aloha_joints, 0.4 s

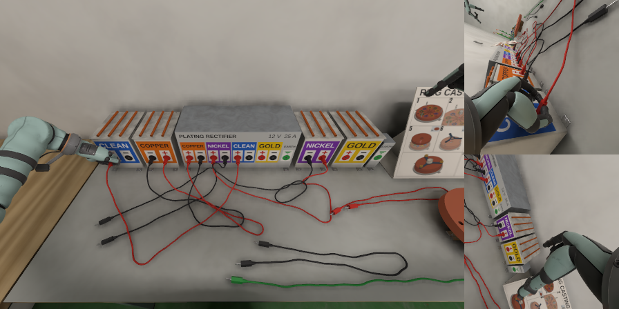R joints 111 111 -73 111 122 -86 28, 470 -409 343, 11 -27 -96, 93 36 0, 61, tips 13 -11 103, 13 89 104, 5 37 63. L joints 48 58 -13 60 128 -102 -70, 587 409 47, 33 -2 -94, 3 100 -1, 2, tips 15 -29 90, 15 -48 91, 5 -38 52. Torso joints 188. Base. Head 0 34. Camera 183 0 508, 70 0 -72, 0 -100 0
[0.842, 1.009, -0.226, 1.047, 2.241, -1.789, -1.220, 0.02, 0.015, -0.029, 0.090, 0.015, -0.048, 0.091, 0.005, -0.038, 0.052, 1.945, 1.929, -1.279, 1.944, 2.127, -1.506, 0.481, 0.75, 0.013, -0.011, 0.103, 0.013, 0.089, 0.104, 0.005, 0.037, 0.063, 0.188, 0.000, 0.000, 0.000, 0.000, 0.600]

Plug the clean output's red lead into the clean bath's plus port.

[0.895, 0.982, -0.241, 0.965, 2.228, -1.805, -1.248, 0.00, 0.017, -0.048, 0.079, 0.020, -0.029, 0.076, 0.005, -0.038, 0.053, 1.944, 1.924, -1.281, 1.939, 2.125, -1.505, 0.481, 0.75, 0.013, -0.010, 0.103, 0.013, 0.089, 0.104, 0.005, 0.036, 0.063, 0.188, 0.000, 0.000, 0.000, 0.001, 0.600]
